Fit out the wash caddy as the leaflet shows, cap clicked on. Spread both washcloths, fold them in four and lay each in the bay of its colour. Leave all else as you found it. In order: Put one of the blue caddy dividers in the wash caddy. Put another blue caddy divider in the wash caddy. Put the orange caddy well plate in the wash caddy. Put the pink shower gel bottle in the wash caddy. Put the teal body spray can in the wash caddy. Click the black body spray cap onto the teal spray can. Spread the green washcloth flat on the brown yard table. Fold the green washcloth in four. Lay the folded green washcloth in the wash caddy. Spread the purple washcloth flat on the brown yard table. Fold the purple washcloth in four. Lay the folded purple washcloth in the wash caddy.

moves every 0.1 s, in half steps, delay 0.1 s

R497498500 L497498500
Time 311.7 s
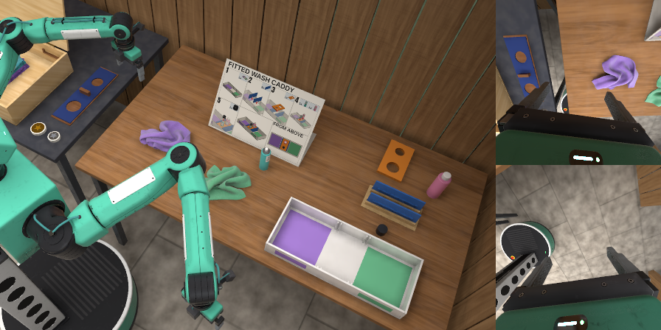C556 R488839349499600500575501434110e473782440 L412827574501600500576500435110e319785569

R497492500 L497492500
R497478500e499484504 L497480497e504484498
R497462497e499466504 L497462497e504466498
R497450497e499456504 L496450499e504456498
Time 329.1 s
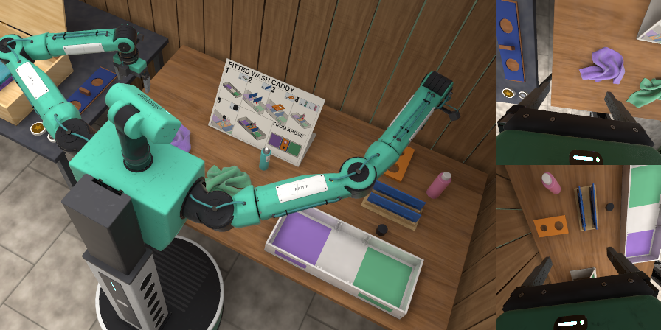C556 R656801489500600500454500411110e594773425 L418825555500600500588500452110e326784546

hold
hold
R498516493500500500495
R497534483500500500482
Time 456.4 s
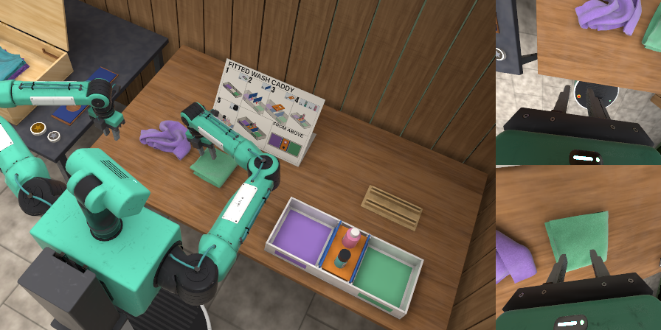C556 R490874509520597488584477451046e537804444 L404834503501600499588499453032e312780492

R573502453524504539500
R572498458523504537503
R558502464517504529500
R540498477512502519500
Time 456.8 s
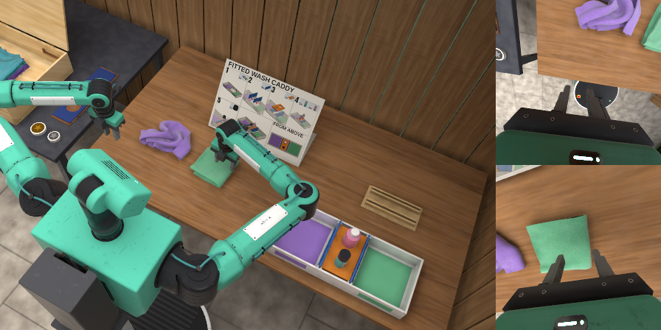C556 R506874499492600505585509448056e563808421 L404834503501600499588499453032e311780492

R517498488506500511500
R504498496
hold
hold
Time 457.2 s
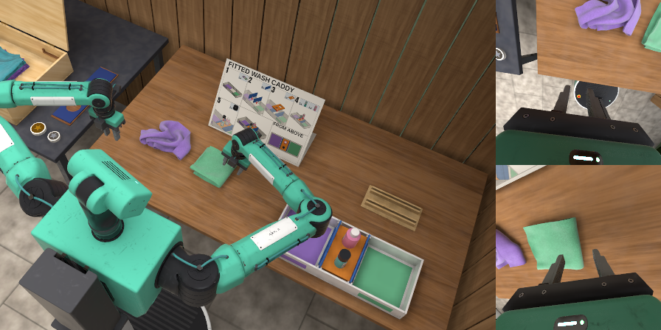C556 R511874497483598511583521448056e569810412 L404834503501600499588499453032e311780492

hold
hold
R495508506
R488520513
R482534519500502500500
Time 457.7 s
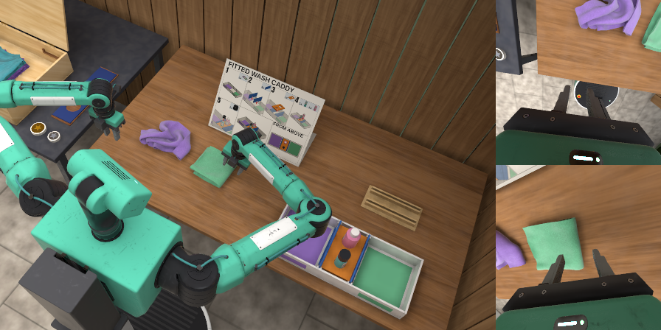C556 R511875497483598511583520448056e568811413 L404834503501600499588499453032e311780492

R482542519
R488544513
R496540504
R499530499
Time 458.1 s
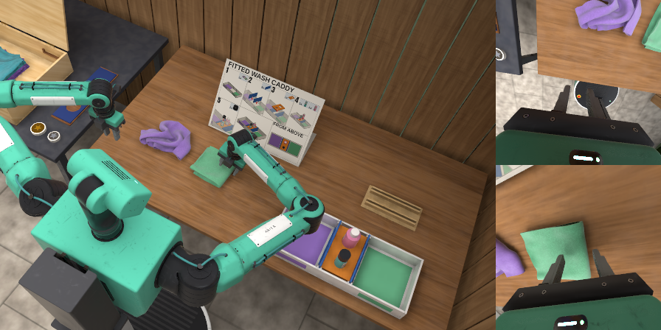C556 R507884501483598510583520447056e564816417 L404834503501600499588499453032e311780492

R500520497
hold
R501502499
hold
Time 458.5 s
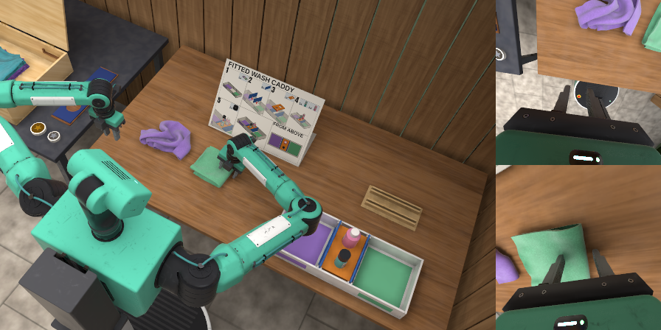C556 R507888501483598511582520447056e564818417 L404834503501600499588499453032e311780492

hold
hold
R500500497
R500502497
R499504499
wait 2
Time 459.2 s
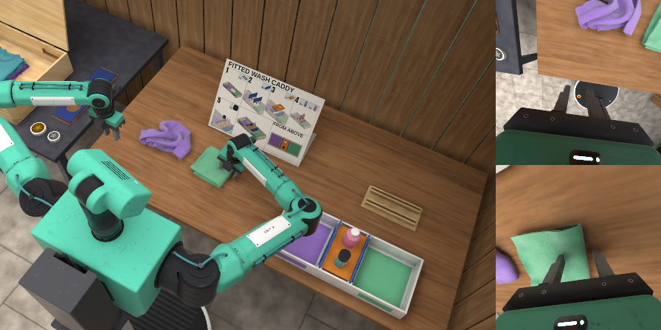C556 R507889501483598511582520447056e564819417 L404834503501600499588499453032e311780492

R499504499500500500486
hold
R497504500500500500474
R497502500
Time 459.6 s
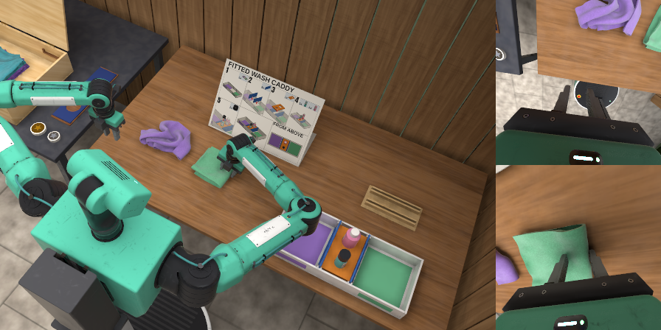C556 R507889502483598511582520447033e563819418 L404834503501600499588499453032e311780492

R499504499500500500490
R499504499500500500490
R500506497499500499490
R499506499499500499490
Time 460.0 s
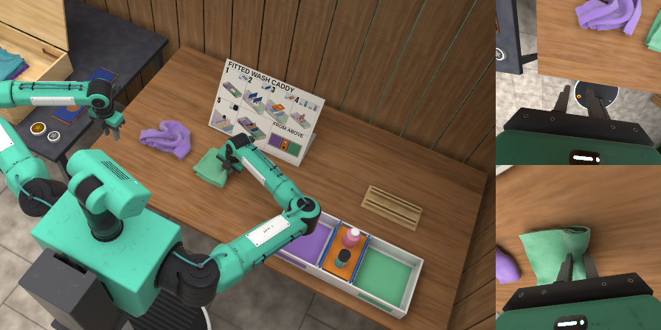C556 R506888502482598511582521447017e563819418 L404834503501600499588499453032e311780492

R499506499499500499491
R500506497499500499492
R501508496499500499492
R501508496500500500492
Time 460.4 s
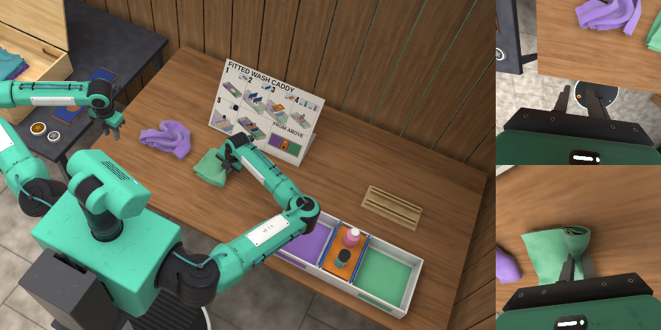C556 R505888503483598511582520447015e563819419 L404834503501600499588499453032e311780492

R503508497500500500493
hold
hold
hold
R499490499
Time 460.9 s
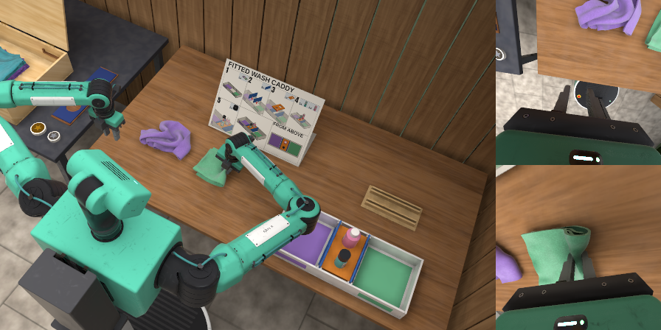C556 R505888503482598511582521447015e563819419 L404834503501600499588499453032e311780492

R494476500498500496500
R489456503497500494500
R486434506497500494500
R485416508496500493500
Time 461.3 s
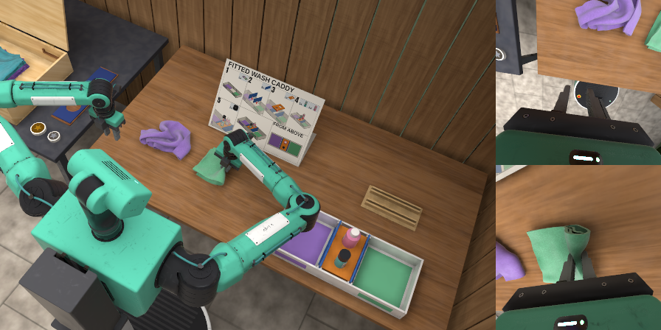C556 R504884503485598510583518447014e562816420 L404834503500600499588499453032e311780492

R486408506494500489500e483444530
R490406505491500486500e477434536
R496406502491500486500
R504418490492496488500
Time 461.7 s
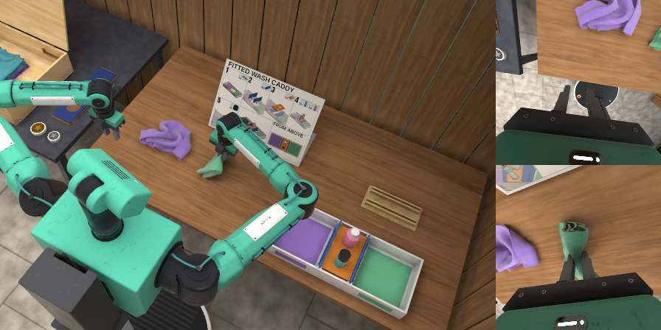C556 R501865505492599506584510447014e559805426 L404834503501600499588499453032e311780492

R513426480494492489500
R527442465494490492500
R539452455496486493500
R549464444497482497500
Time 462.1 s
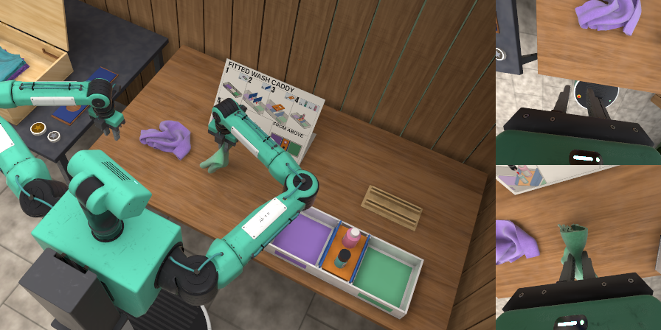C556 R503850502499600501587501450014e559796426 L404834503501600499588499453032e311780492

R554472436499480499500e545482443
R556478434499480499500
R556480434499478499500
R554482436497478500500
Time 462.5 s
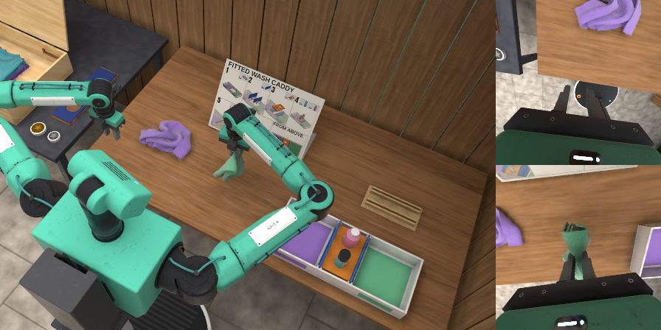C556 R514844489501600501593499462014e568792414 L404834503501600499588499453032e311780492

R554480436500480500500
R556480434500480500500
R556482434499478499500e533490427
R554480436497478500500
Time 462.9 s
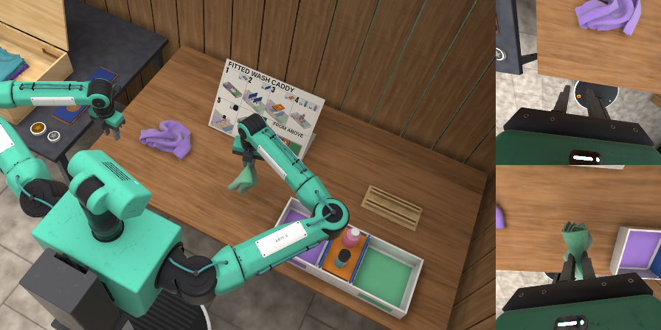C556 R526840476501600501597499477014e577792399 L404834503501600499588499453032e311780492

R556480437500480500500
R556482434500480500500
R554480436500480500500
R554480436497478500500
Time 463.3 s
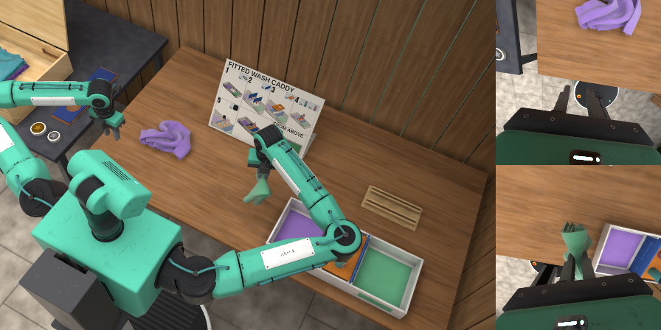C556 R537836463501600501600499491013e583791382 L404834503501600499588499453032e311780492

R554480436497478500500
R554480436500480500500
R554480436500480500500e506494421
R554480436500478500500
